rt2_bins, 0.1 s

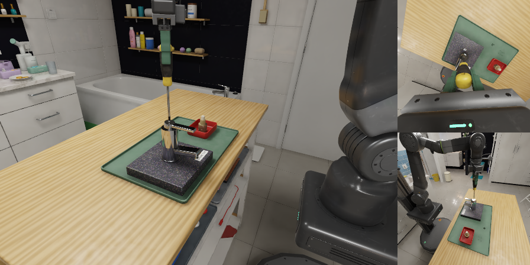R 558 104 330, 0 0 -100, 52 -85 0, 31. Base. Camera 240 570 419, 38 -80 -47, -89 -45 3

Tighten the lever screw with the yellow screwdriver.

0 128 128 128 128 128 128 205 128 128 128
